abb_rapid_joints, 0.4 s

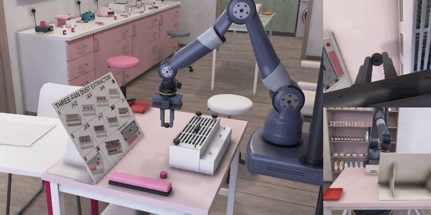R joints -14 36 91 -1 52 -85, 490 101 99, 1 -1 -100, -99 -16 0, 23. Torso joints 505. Base. Camera -3 1469 718, 33 -87 -35, -93 -36 2
MoveAbsJ [-13.5,36.4,91.1,-0.7,52.3,-85.1], vmax, fine, tool0;
g_MoveTo 23.3;
Set_torso [505.0];
Set_base [0.0,0.0,0.0];

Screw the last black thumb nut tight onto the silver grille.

MoveAbsJ [-22.0,29.5,97.6,-0.3,52.8,-115.2], vmax, fine, tool0;
g_MoveTo 13.4;
Set_base [0.0,-0.1,0.0];
